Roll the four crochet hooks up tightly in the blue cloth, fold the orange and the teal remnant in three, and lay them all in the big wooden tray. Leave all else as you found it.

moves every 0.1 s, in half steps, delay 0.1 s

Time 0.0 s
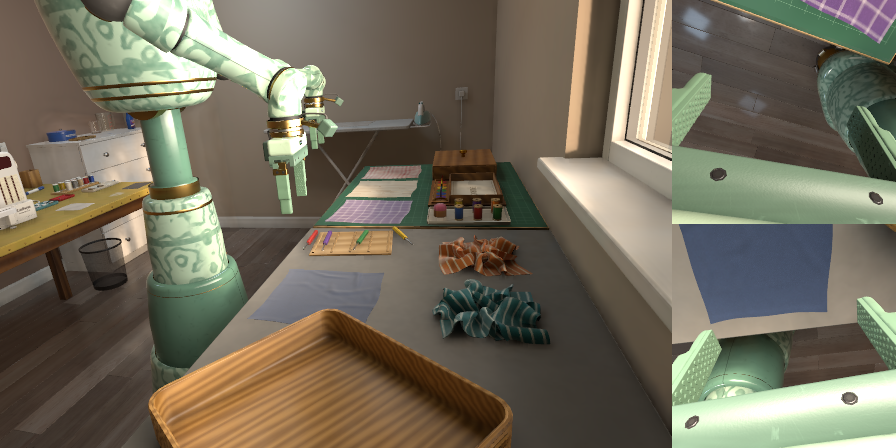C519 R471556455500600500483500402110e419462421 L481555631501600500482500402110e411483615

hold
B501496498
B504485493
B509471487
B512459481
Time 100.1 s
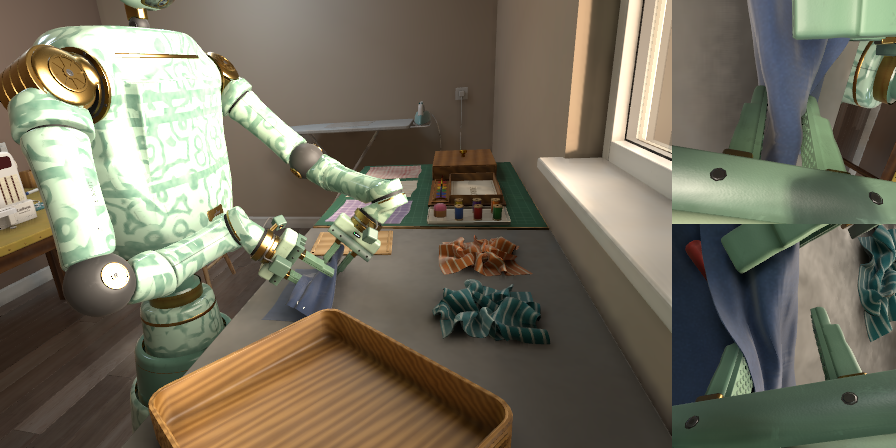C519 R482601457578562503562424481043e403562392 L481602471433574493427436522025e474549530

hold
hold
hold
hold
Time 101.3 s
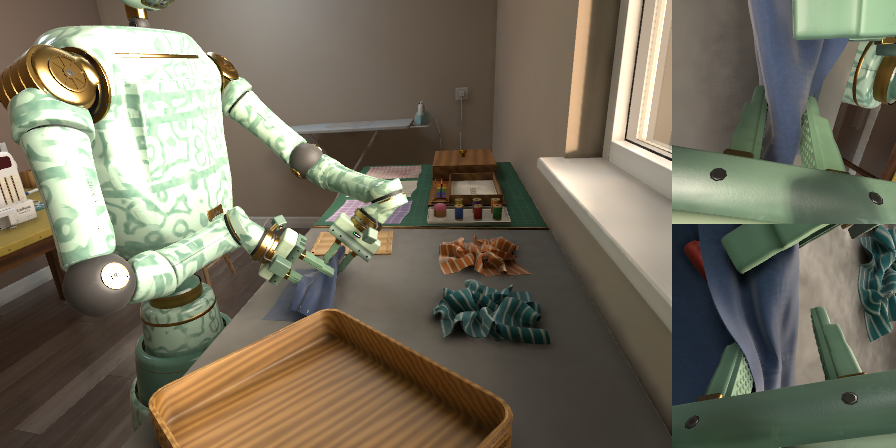C519 R482601457578562503562424481043e403562392 L481602471433574493427436522024e474549530

L498498501500500500496
L498500501500500500509
hold
hold
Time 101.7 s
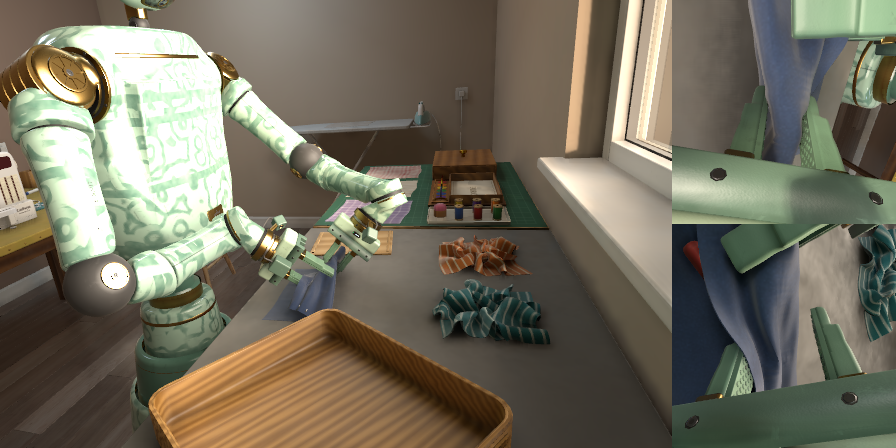C519 R482601457578562503562424481043e403562392 L481602471433574493427436522023e474550531

hold
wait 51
R496496500
R491492501500500500503
R484488501 L500498500
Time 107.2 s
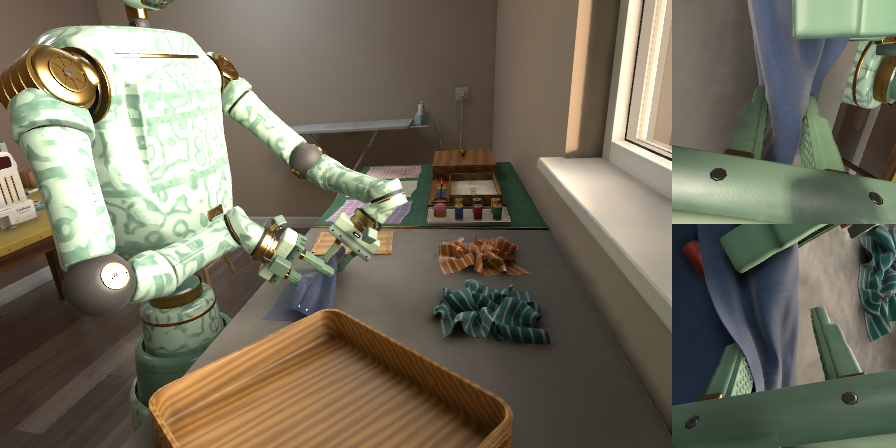C519 R482600457578562503562424481043e403562392 L481602471433574493427436522024e474550531

R482486502
R483486499
R485486498500500500503 L500500500499502498500
R486490497502500503500 L500500500498502494500
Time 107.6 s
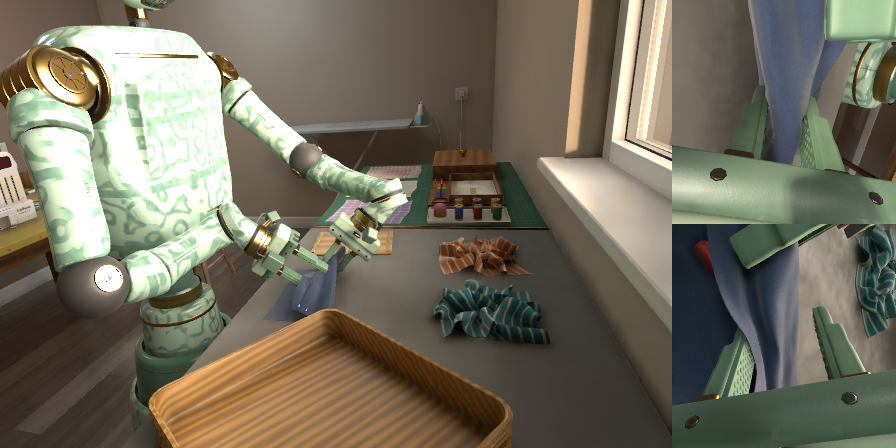C519 R478598457578562503562424481046e401562392 L481602471433574493427436522024e474549531

R488492496503500508500 L498500501495500489500
R489492490503500512500 L497500502495500484500
R489492490504500514504 L496500500495500484500
R491494489504500514500 L494502502495500484500
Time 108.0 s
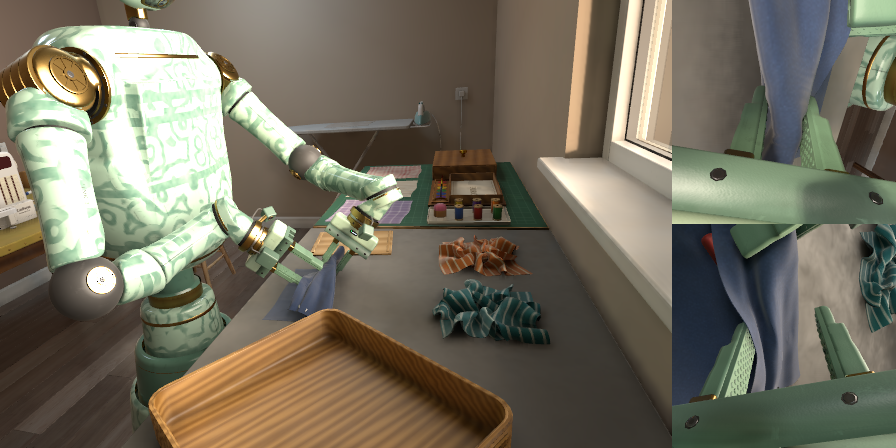C519 R475596456575567504566427480049e399562390 L481602471439579492422442524024e473551534

R494494490504500514500 L494500502495500484500
R495494492504500514500 L495500503494500483500
R496496493504500514500 L497502502494500483500
R498498494504500514500 L494502502495500484500
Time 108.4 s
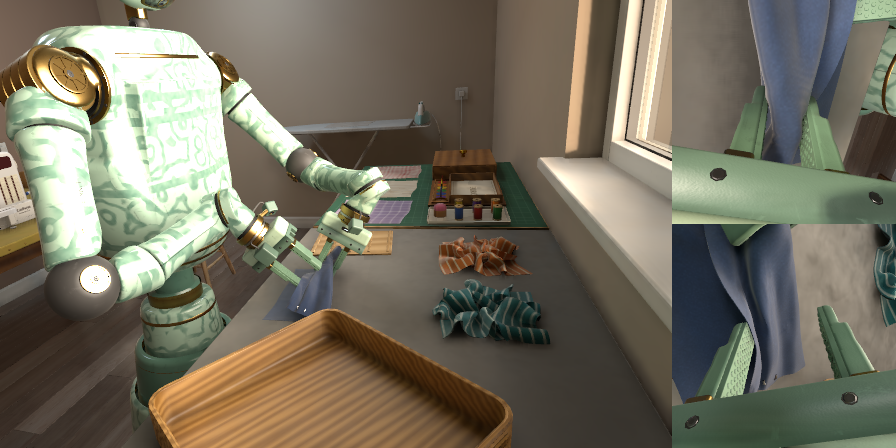C519 R474595454567574506573436478053e400560388 L480603471449585489416453527024e470554539

R498496494504500514503 L494502502495500484500
R498496494505500516500 L496502500495500484500e479516516
R498496494505500516500 L496502500497500483500
R498498494504500514500 L496500500495500482500
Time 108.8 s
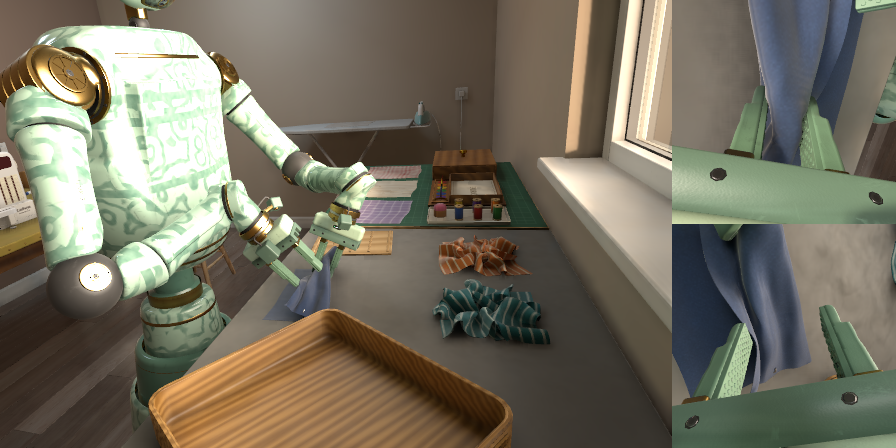C519 R473594452559580509580445476056e401559387 L479603471460590485411465528024e466557543

R498500494504500514500 L497500502494500483500
R500500496505502516500 L497502502495500484500
R501500494503500517500 L496504500496500486500
R503502493503500517503 L494504502497500488500
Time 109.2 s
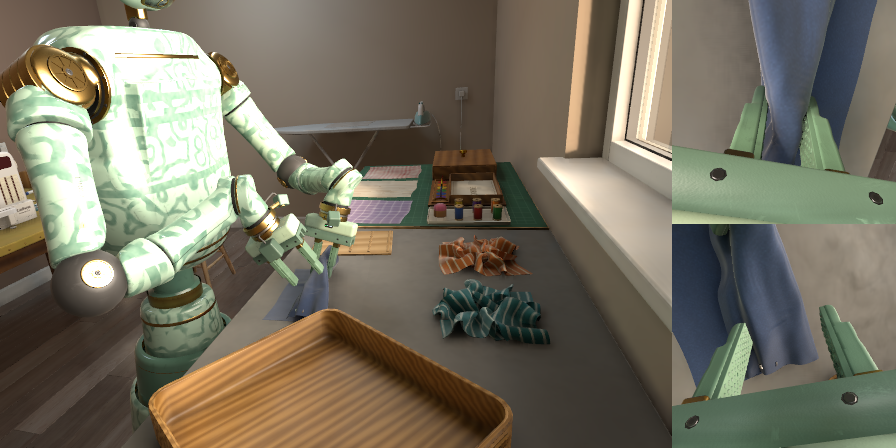C519 R473594451549586512585455474056e404558386 L478604472472594481407478529024e463560547

R506502494506500517500 L494506502495500489500
R505500497506500517500 L497506502494500487500
R505500497505500516500 L498506501496500486500
R505500497505500516500 L500506500497500488500
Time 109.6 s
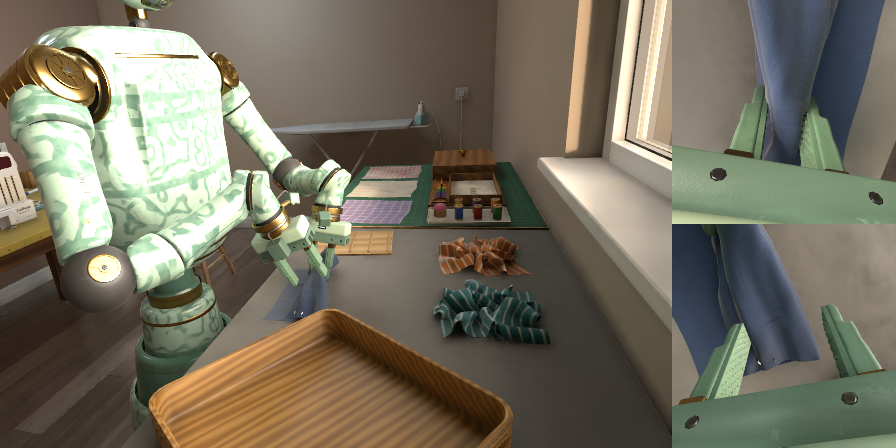C519 R474594450538591516590467472059e408557386 L477605472481596478405488530023e459561550

R507500496505500518500 L499506498496500490500
R508500497505500518503 L500508500497500492500
R507502500505500516500 L500508500498500494500
R507502500504500514500 L500508500498500494500
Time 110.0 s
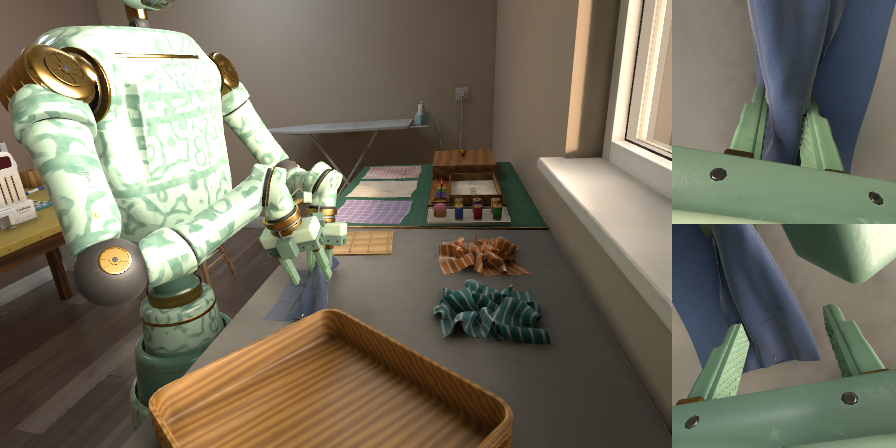C519 R476595449526595519594480471062e413555386 L478607472489596476405496530023e456563551

R504502500503500512500 L500506500
R504502500504500510500 L498504501498500497500
R503502501502500506500 L498504501
hold
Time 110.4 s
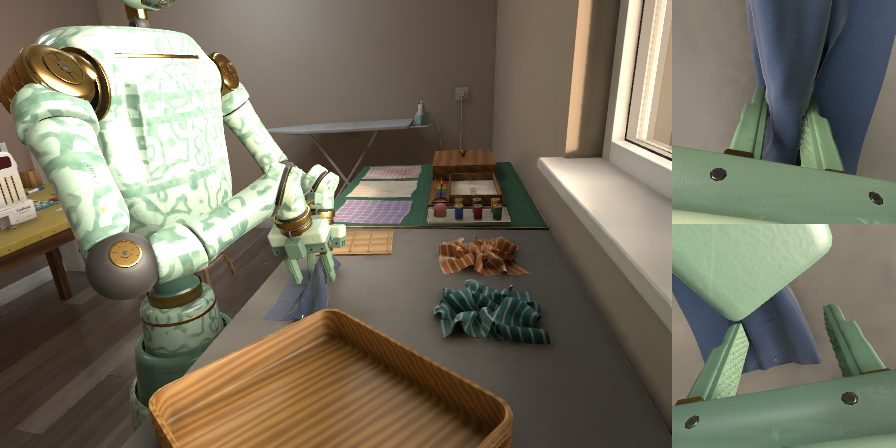C519 R477595449517596522595490471062e416553387 L478608472492596475405500530024e455563552

hold
L500500500
hold
hold
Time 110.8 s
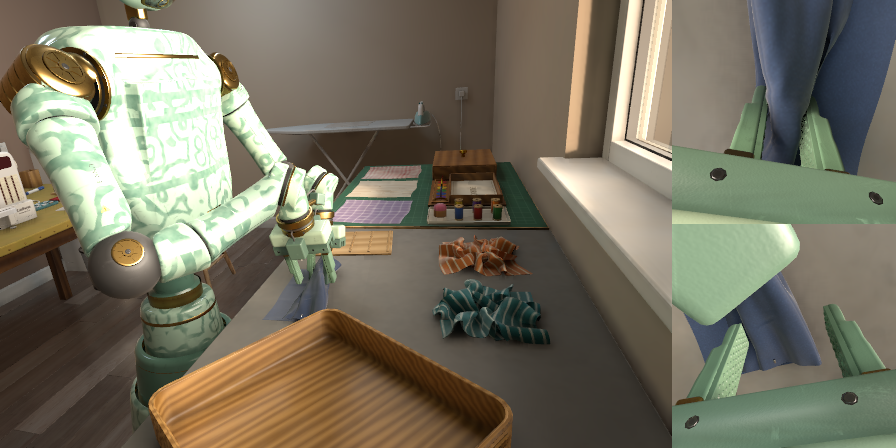C519 R477595449516596522595491471062e417553387 L478609472492596475404500530024e455563552

hold
R503500501501500502500 L502500499
R504502500502502503503 L506500498502500499500
R507504500503502505500 L512500497
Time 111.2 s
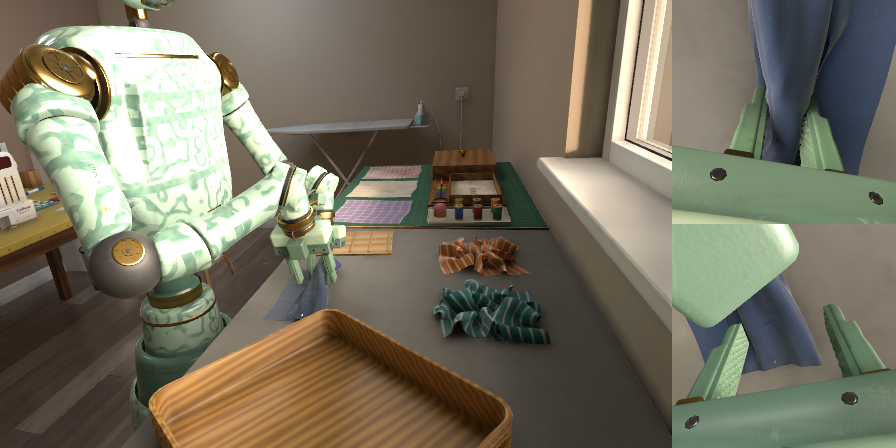C519 R478595449515596522595492471063e417553387 L478609472492596475405500530023e455563552

R507506500502500506500 L514500496e501500487
R507504500502500506500 L516500495
R506504501502500506503 L516500495
R506504501 L516500495
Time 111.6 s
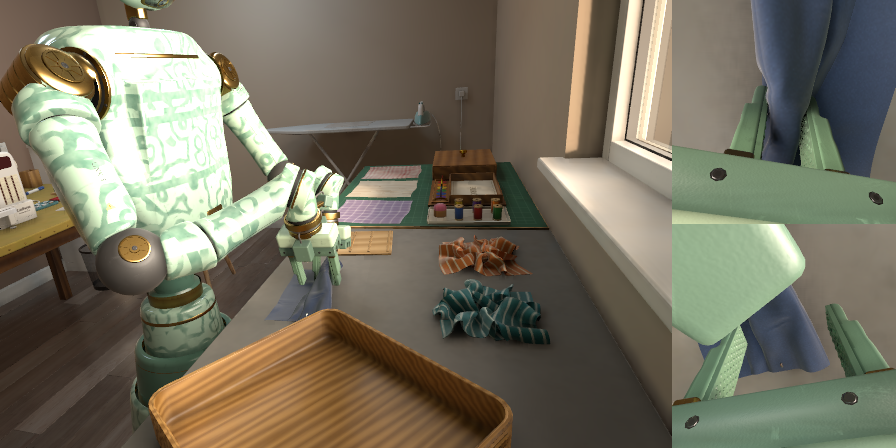C519 R479597450511596524595496470068e419553388 L481609471492597475405500530024e455563550

R507506503502500503500 L516500495
R505504504502500503500 L514500496
R502502503 L512500497
R501500502499500503500 L508498497
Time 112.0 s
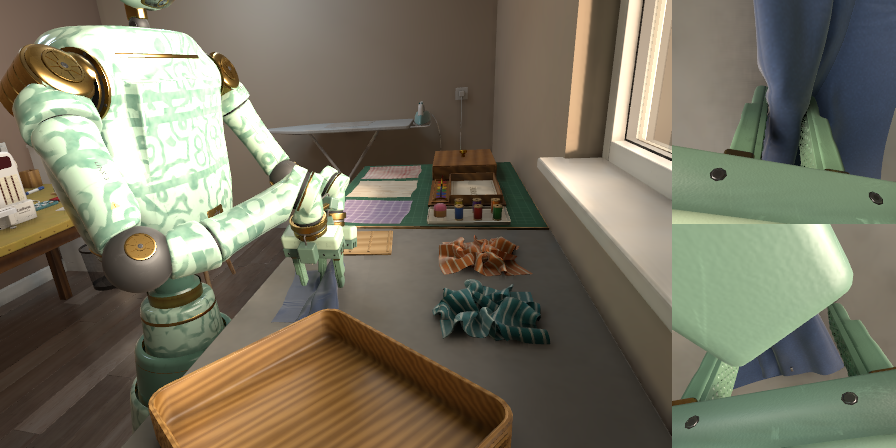C519 R480598450508596525596499470068e420553390 L484609470492597475405500530023e457562548

R501500502 L506498498
hold
R500500500
hold
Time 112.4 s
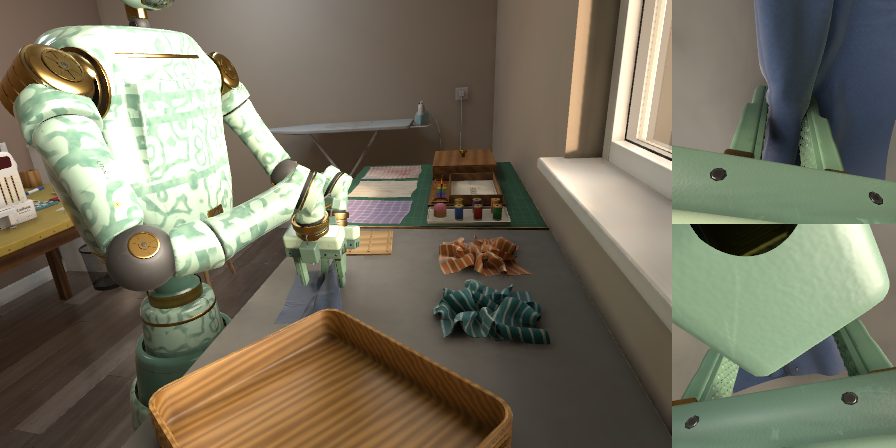C519 R481598450507597525596500470068e421552390 L486609469493597475405500530023e458562548

hold
R500504504
R502508511
R504512514
R505516516
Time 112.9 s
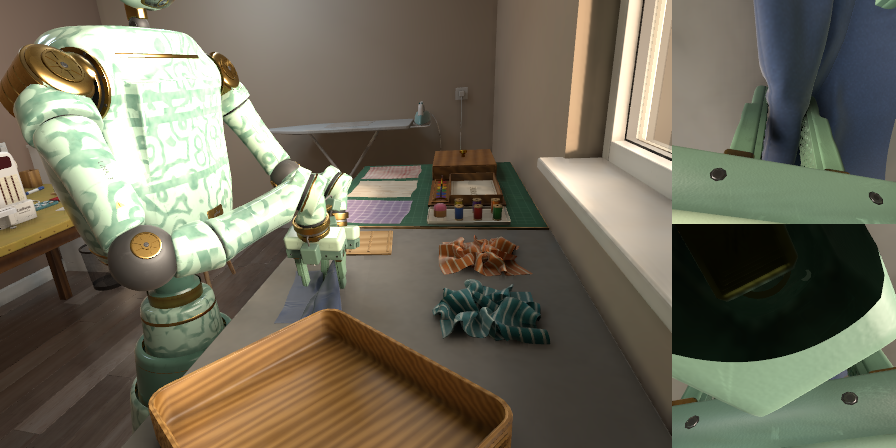C519 R481599452507597525596500471068e422553391 L486609469493597475404500530023e458562548

R505520516
R505522511
R503522508
R502522506
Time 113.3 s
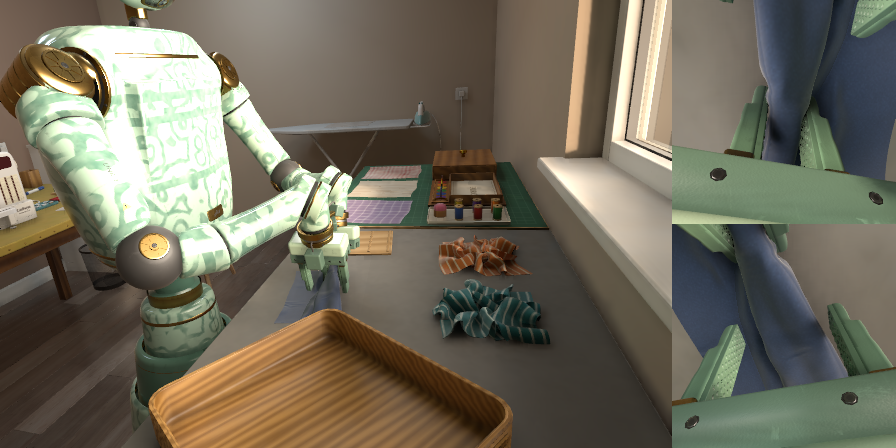C519 R482604454507597525596501470068e422554395 L486609469493597475404500530023e458562548

R502520506
R500518504
R501514502
R500510500
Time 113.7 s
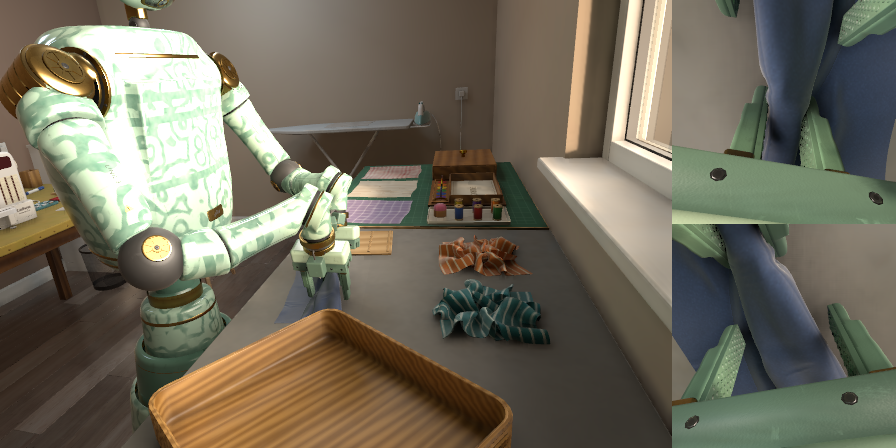C519 R483608456507597525596501471068e422556397 L486609469493597475405500530023e458562548

R500506500
hold
hold
hold
R497498499499500498497
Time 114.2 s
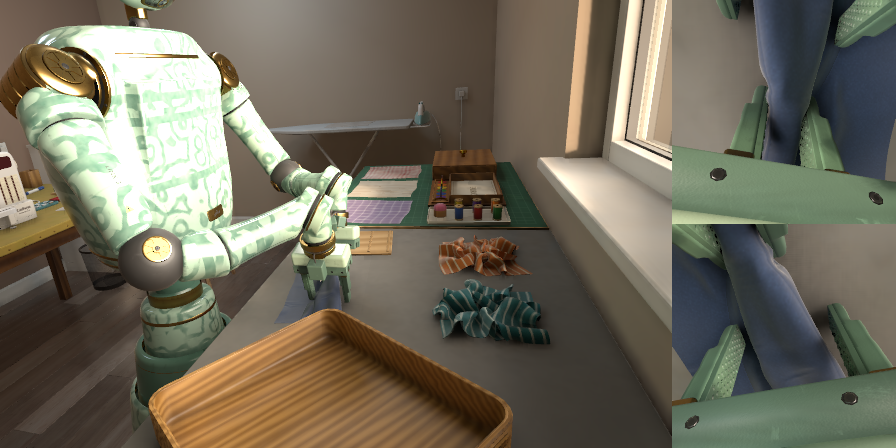C519 R483609456507597525596500470068e422556397 L486609469493597475405500530023e458562548

hold
hold
R497500502500500500497
hold
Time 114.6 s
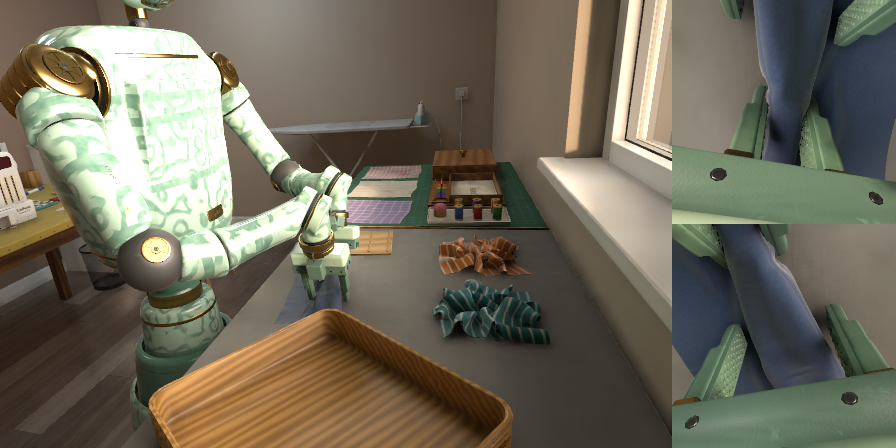C519 R483609456508597524596500470062e421556397 L486609469493597475404500530023e458562548

R496500500500500500497
hold
R497500502501500502497
R497498502
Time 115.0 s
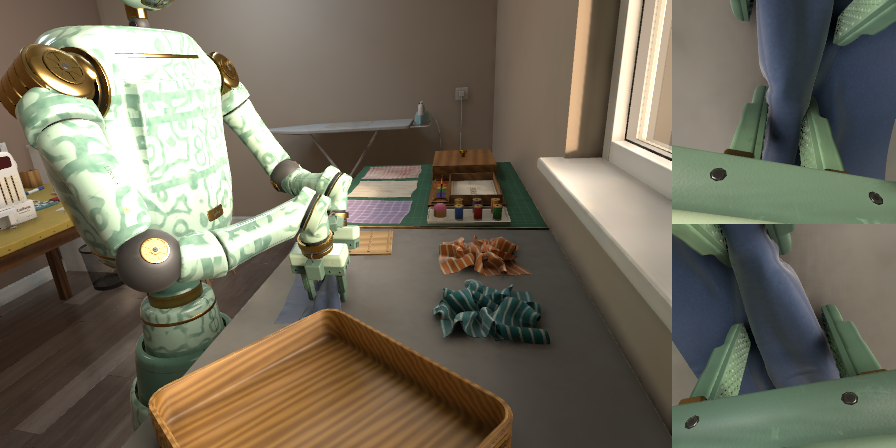C519 R482609456508597525596500470056e421556397 L486609469493597475405500530023e458562548

R497498502500500500497
hold
R497500499500500500497
hold
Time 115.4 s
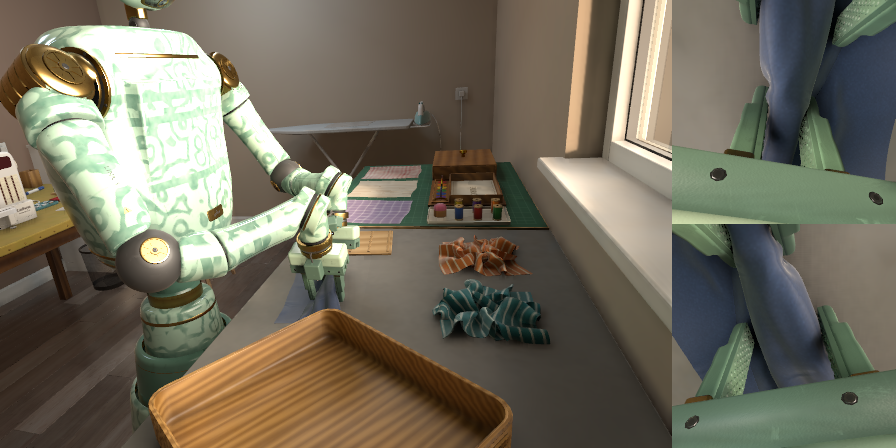C519 R482609456508597525596500470050e421556397 L486609469493597475405500530023e458562548

R500500500500500500497
hold
R500498500500500500497
hold
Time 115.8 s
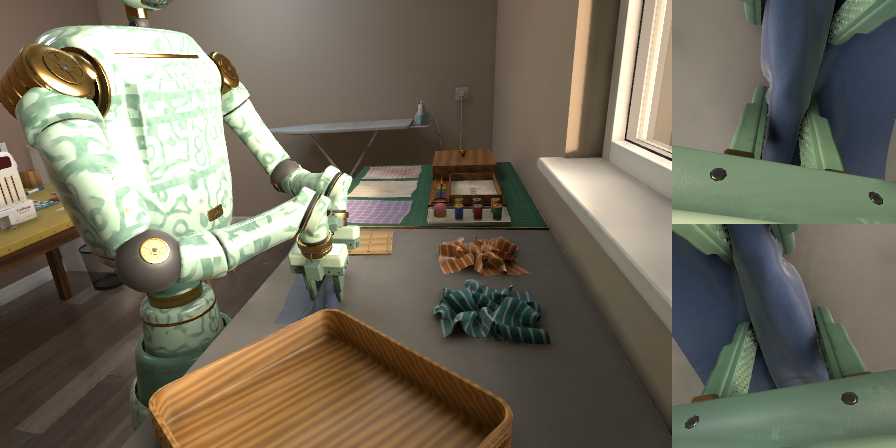C519 R482609456507597525596500470044e421556397 L486609469493597475405500530023e458562548

R500500500500500500497
hold
R498498501500500500497
R498498501
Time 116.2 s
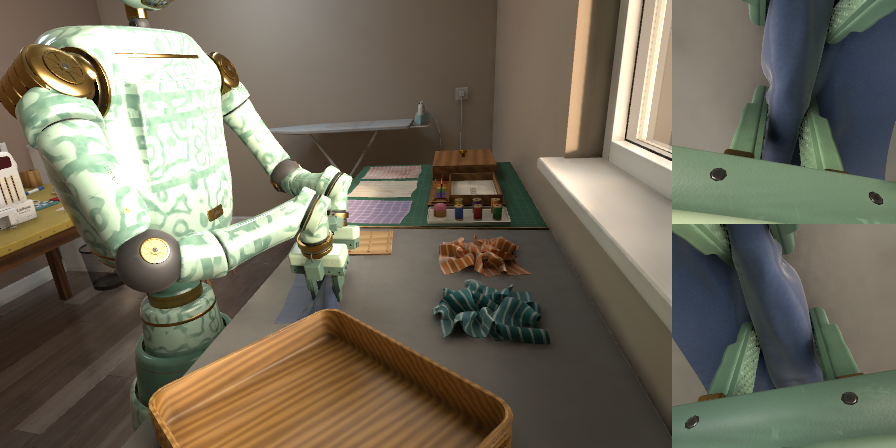C519 R482609456507597525596500470038e421556397 L486609469493597475404500530023e458562548

R500500500500500500497
R500500500
R500498500500500500497
hold
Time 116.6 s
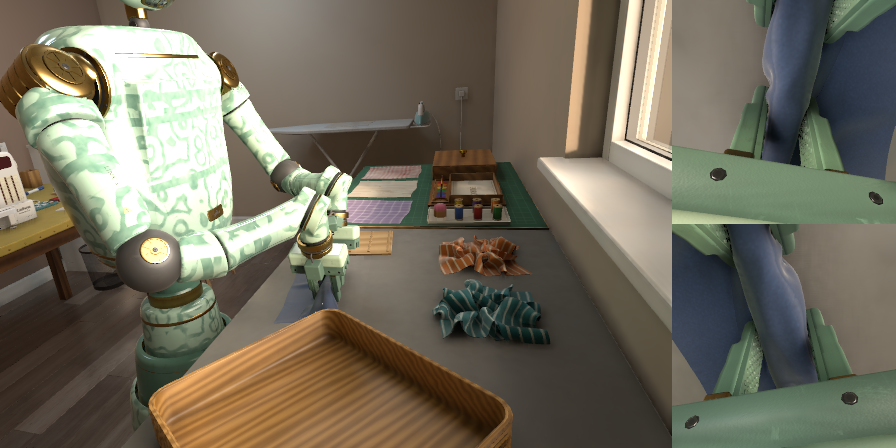C519 R482609456507597525596500471032e421556397 L486609469493597475404500530024e458562548

R500500500500500500497
hold
R498500501499500498497
hold
